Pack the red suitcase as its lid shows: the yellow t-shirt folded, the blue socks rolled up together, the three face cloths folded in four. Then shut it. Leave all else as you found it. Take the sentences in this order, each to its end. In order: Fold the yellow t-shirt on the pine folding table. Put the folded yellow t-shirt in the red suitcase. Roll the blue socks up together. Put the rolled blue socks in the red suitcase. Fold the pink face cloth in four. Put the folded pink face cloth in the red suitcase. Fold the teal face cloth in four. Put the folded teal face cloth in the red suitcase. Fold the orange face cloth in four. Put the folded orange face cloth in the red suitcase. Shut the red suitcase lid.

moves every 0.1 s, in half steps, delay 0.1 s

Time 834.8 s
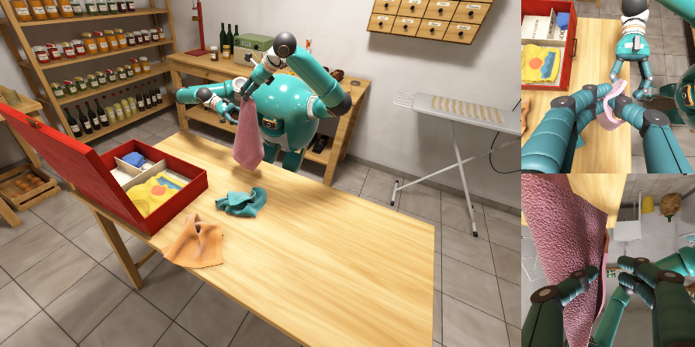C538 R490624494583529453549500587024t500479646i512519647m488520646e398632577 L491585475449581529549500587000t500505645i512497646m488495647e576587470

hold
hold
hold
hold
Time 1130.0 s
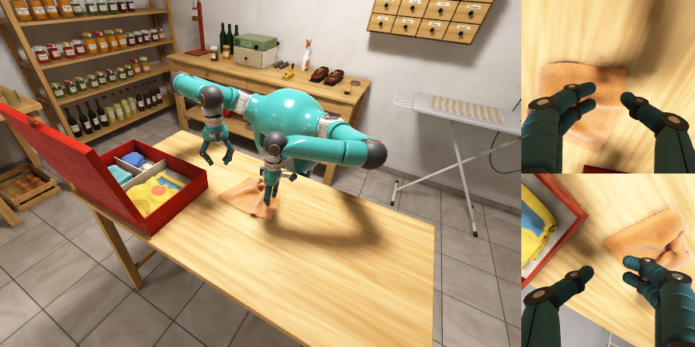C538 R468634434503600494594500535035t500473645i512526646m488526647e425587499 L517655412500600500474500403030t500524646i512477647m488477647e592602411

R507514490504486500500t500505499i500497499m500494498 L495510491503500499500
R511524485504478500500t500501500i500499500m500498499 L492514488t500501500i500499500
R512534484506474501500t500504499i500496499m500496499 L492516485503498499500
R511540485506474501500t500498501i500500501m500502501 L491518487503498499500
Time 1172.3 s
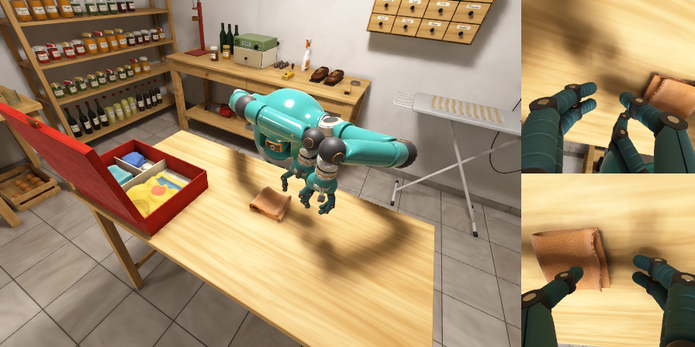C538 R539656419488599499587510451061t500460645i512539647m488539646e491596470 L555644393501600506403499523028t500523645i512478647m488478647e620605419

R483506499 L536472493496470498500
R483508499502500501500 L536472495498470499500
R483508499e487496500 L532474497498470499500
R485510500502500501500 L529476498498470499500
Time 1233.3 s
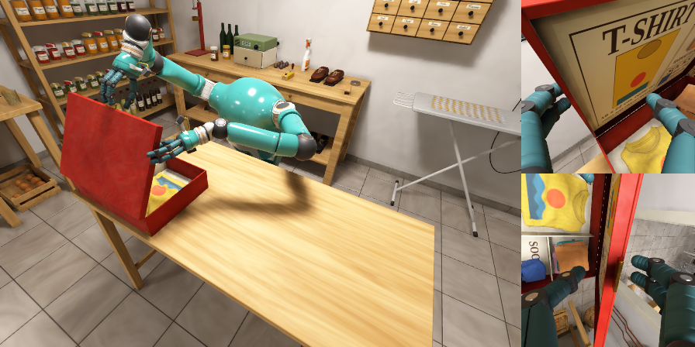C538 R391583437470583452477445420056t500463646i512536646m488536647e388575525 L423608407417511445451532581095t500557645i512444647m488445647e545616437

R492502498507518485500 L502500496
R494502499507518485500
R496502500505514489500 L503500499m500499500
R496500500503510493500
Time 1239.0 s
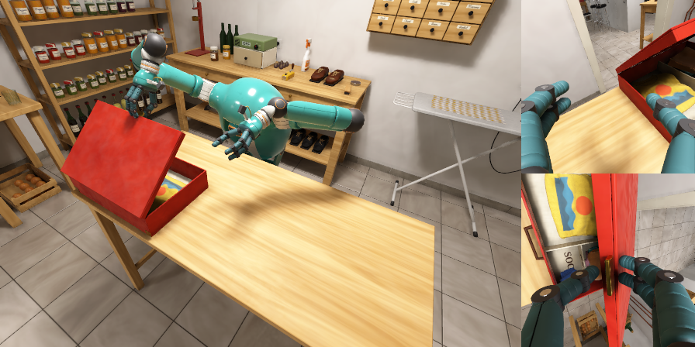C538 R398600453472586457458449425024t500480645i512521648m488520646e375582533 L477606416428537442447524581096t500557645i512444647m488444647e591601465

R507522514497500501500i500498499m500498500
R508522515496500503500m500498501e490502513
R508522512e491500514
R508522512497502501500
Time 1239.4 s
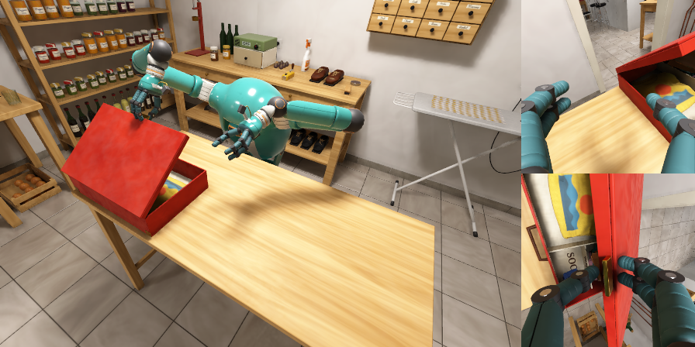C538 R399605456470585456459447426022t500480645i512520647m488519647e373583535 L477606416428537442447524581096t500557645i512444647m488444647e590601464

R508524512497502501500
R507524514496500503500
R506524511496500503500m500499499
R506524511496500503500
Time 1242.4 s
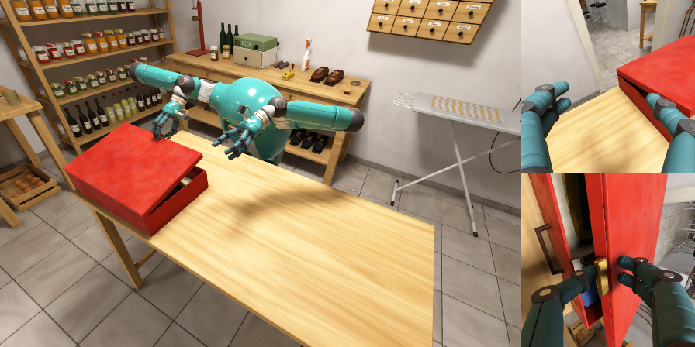C538 R406632468461573443465431436023t500479646i512519647m488519647e365592540 L477606416428537442447524581096t500557645i512444647m488444647e590601464

R503526504496502503500i500499499
R501524503496500503500
R501524503496500503500
R501526503495500502500t500503499
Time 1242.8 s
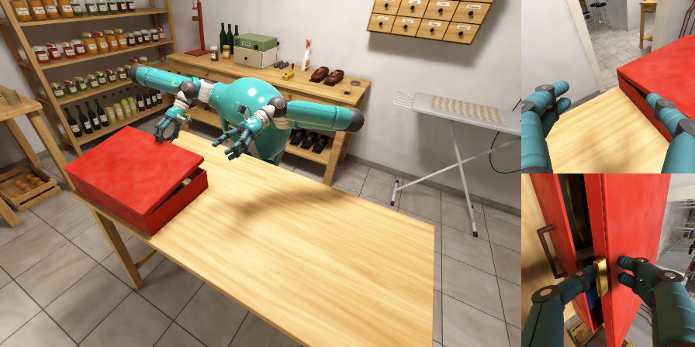C538 R406638469459570441466428439023t500479646i512519647m488519647e365594539 L477606416428537442447524581096t500557645i512444647m488444647e590601464

R501526503496500503500
R500524500496500505500
R500520500
R498514499497502501500t500503499i500499500
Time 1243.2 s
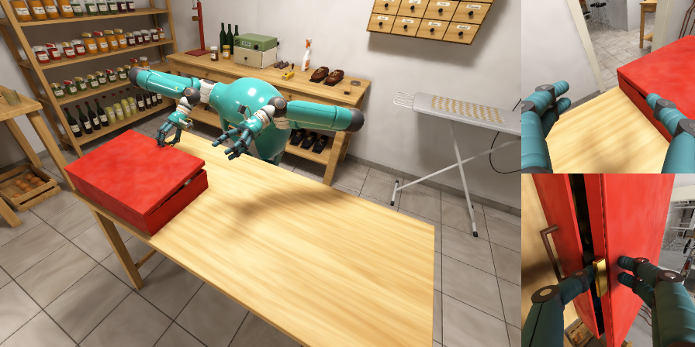C538 R407643470458567439468426441023t500479646i512519646m488519647e365597537 L477606416428537442447524581096t500557645i512444647m488444647e590601464

Rt500503498
R498502499499500502500
Rt500504499
hold
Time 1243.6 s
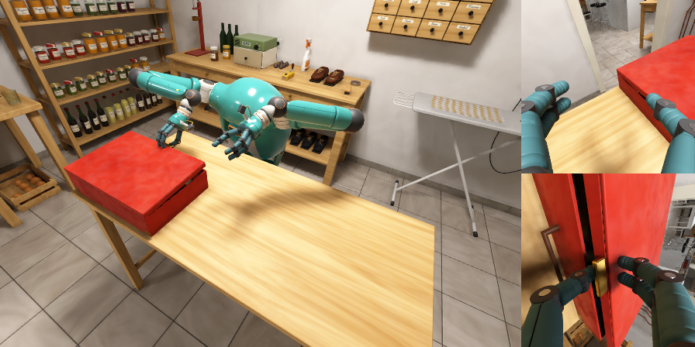C538 R407643470457566439468425442022t500480645i512519647m488519647e365598537 L477606416428537442447524581096t500557645i512444647m488444647e590601464

R499500497
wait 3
R498504499i500498500
R500506500
R500506500
R500504500
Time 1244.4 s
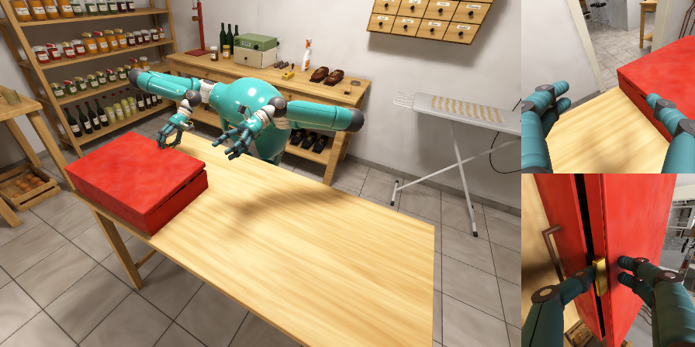C538 R407644470457566439468425442022t500480645i512519647m488519647e365598537 L477606416428537442447524581096t500557645i512444647m488444647e590601464

R500504500
R500506500
R500506500t500502499
R500506500
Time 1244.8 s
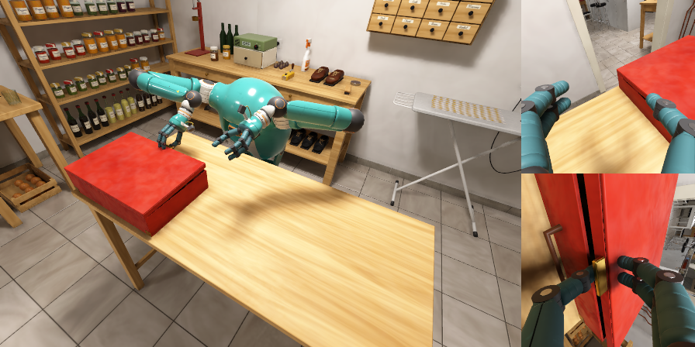C538 R407645470457566439468425442021t500481645i512519647m488519647e365598536 L477606416428537442447524581096t500557645i512444647m488444647e590601464

R498506499t500501500
R498506499i500498499
R500504500
R500506500t500501500
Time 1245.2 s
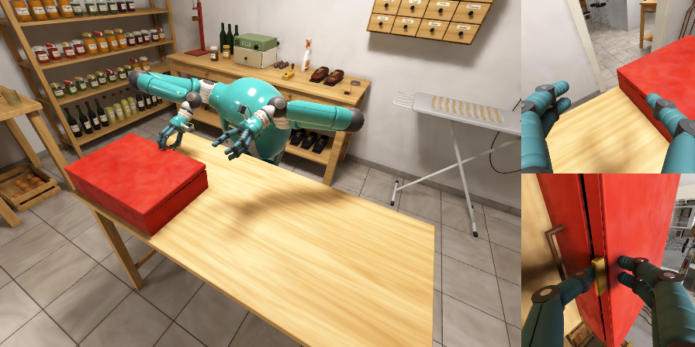C538 R407646470457566438468425442022t500480645i512519647m488519647e365599536 L477606416428537442447524581096t500557645i512444647m488444647e590601464

R498506499
R498506499
R498506499
R500506500i500499500
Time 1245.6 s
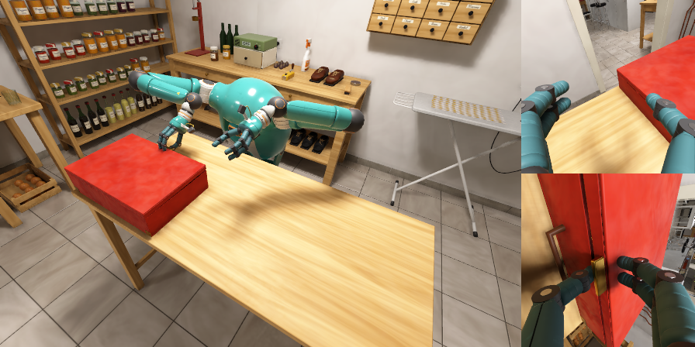C538 R407647470457566438468425442022t500480646i512519646m488519647e364600536 L477606416428537442447524581096t500557645i512444647m488444647e590601464

R500506500
R498506499t500501499
R498506499
R498508499
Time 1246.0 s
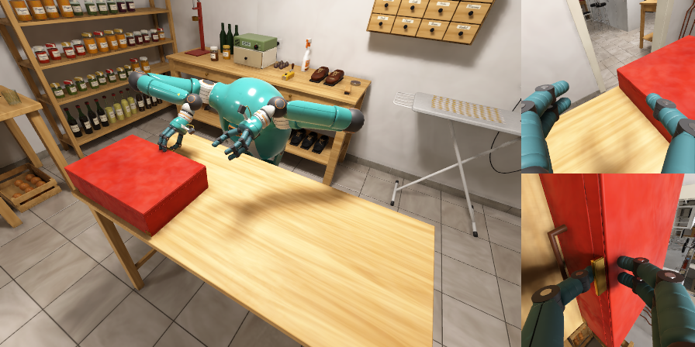C538 R407648470457566438468425442022t500480646i512519646m488519647e364600536 L477606416428537442447524581096t500557645i512444647m488444647e590601464

R498510499
R498510499
R498500499500500500500i500497500
Rt500500501i500496500m500499500
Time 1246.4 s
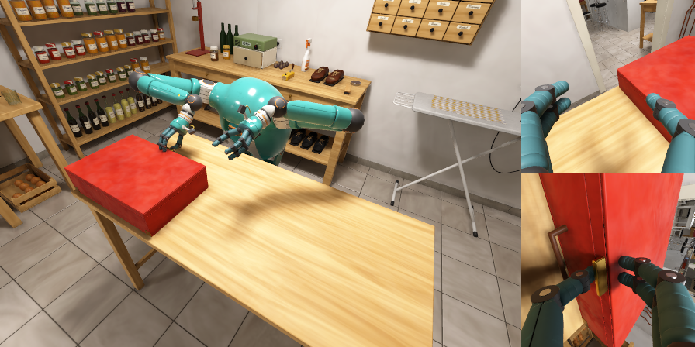C538 R407649470457565438468424443023t500481645i512521647m488520647e364601536 L477606417428537442447524581096t500557645i512444647m488444647e590601464

R499500497503500499500t500499501
hold
hold
Ri500497499
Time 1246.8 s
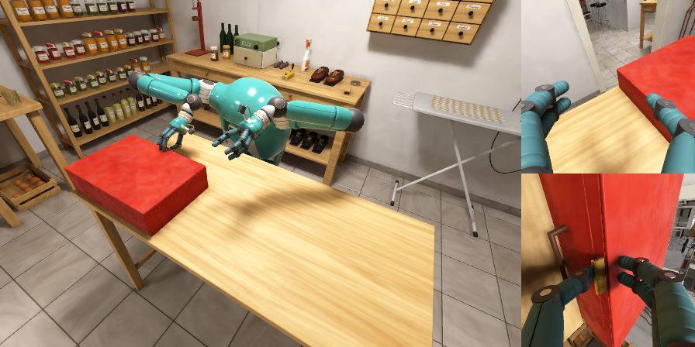C538 R407648470457566438468425442023t500479646i512520647m488519647e364601536 L477606416428537442447524581096t500557645i512444647m488444647e590601464

Rt500499500i500498499m500501500
R501502503503500499500t500490500i500508500m500510500
R505500509505500498500t500479499i500519500m500518500
R508496512507500494500t500475499i500527499m500524500
R508492515510500493500t500481499i500523499m500520499
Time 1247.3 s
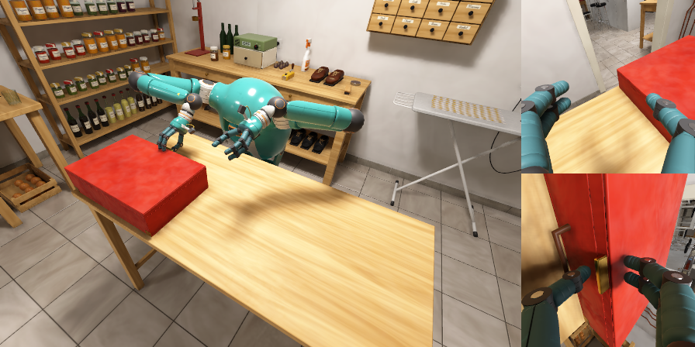C538 R408648471458568440467427440049t500465646i512531647m488531647e364600536 L477607416428537442447524581096t500557645i512444647m488444647e590601464

R508492515510500493500t500490500i500513500m500513500
R507492514510500493500m500506500
R506490511510500493500i500501500
R504488511510500493500
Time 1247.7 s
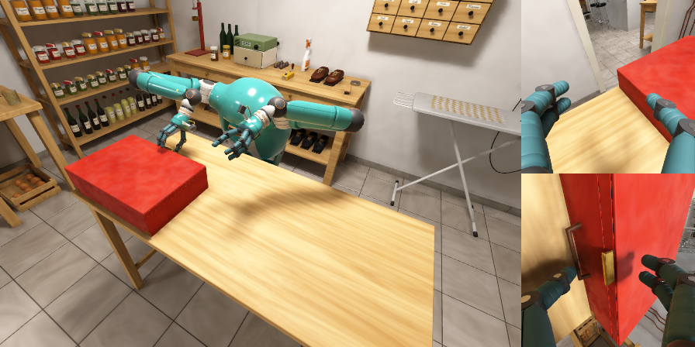C538 R410647475462575446463434435080t500451645i512549647m488547647e364598537 L477606416428537442447524581096t500557645i512444647m488444647e590601464

R502486510510500493500
R502482510510500493500
R502478510510500493500
R502472510510500493500
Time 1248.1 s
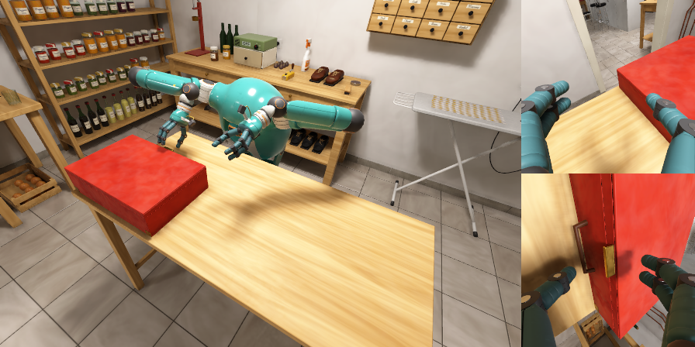C538 R410644477465580450460440431080t500451645i512548646m488547647e364597539 L477606416428537442447524581096t500557645i512444647m488444647e590601464

R503470508508500493500
R501468507508500493500
R499468506510500493500
R498470504509500495500
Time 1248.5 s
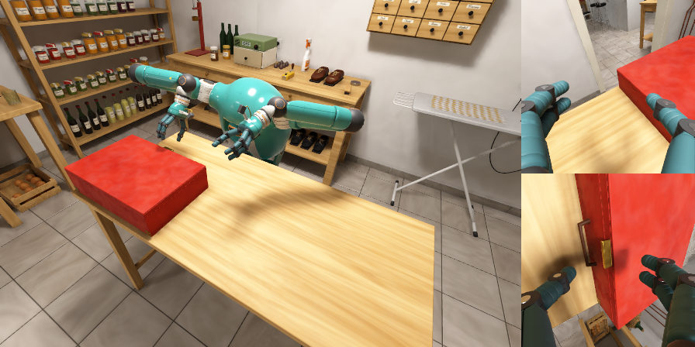C538 R410637479469584456457446427080t500451645i512548646m488547647e364594541 L477606416428537442447524581096t500557645i512444647m488444647e590601464

R498470504506500496500e506482507
R498470504506500496500
R498470504504500495500
R498470504504500495500
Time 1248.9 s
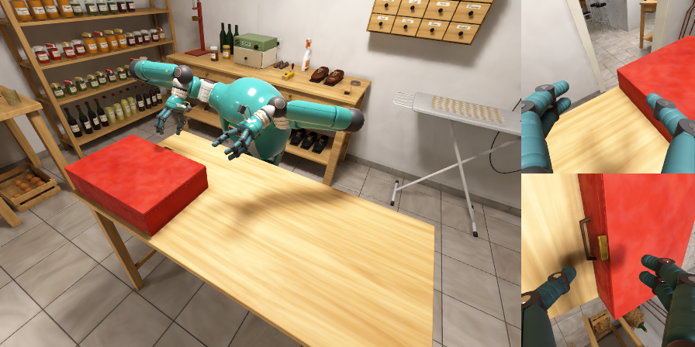C538 R410631480472587460456452424080t500451645i512548646m488547647e365591543 L477606416428537442447524581096t500557645i512444647m488444647e590601464

R496468503505500498500
R497468501505500498500
R499468502506500496500
R498468504504500495500
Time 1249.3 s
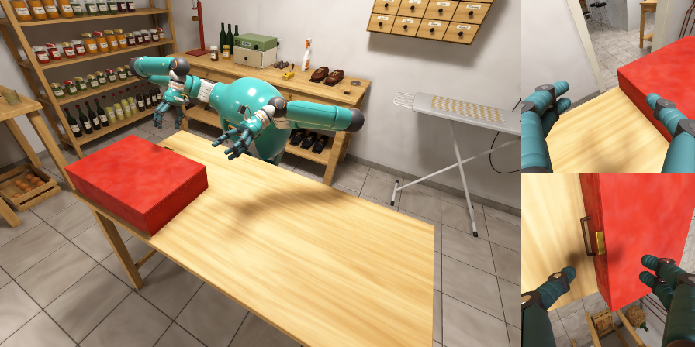C538 R409624480474589464455455423080t500451645i512548646m488547647e365588544 L477607416428537442447524581096t500557645i512444647m488444647e590601464

R496472503504500497500
R497480501
R500488500503500499500
hold
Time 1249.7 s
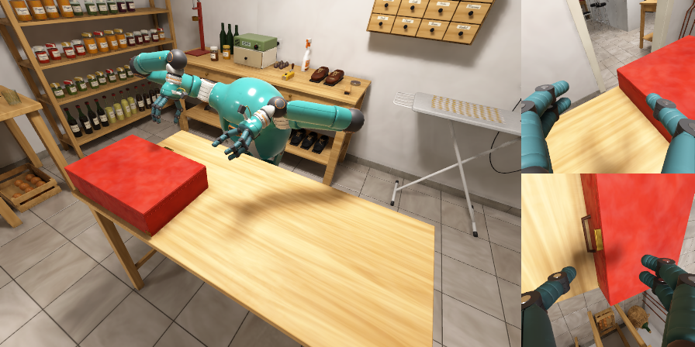C538 R409618481476591466454459422080t500451645i512548646m488547647e366586544 L477606416428537442447524581096t500557645i512444647m488444647e590601464

hold
hold
hold
hold
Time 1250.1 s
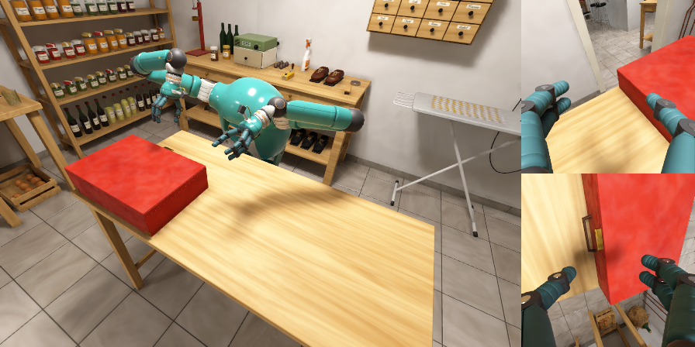C538 R409618481476591466454459422080t500451645i512548646m488547647e366586544 L477606416428537442447524581096t500557645i512444647m488444647e590601464

hold
hold
hold
hold
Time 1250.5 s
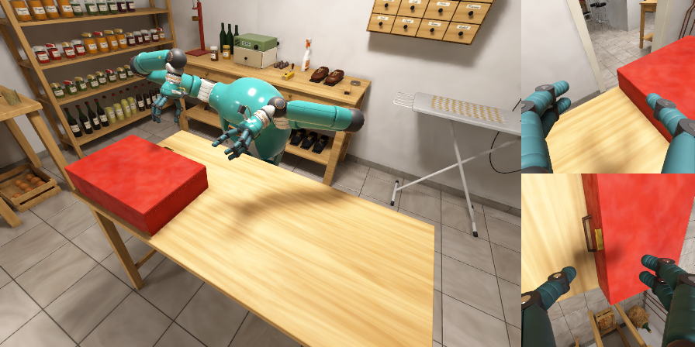C538 R409618481476591466454459422080t500451645i512548646m488547647e366586544 L477606416428537442447524581096t500557645i512444647m488444647e590601464

hold
hold
hold
hold
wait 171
done
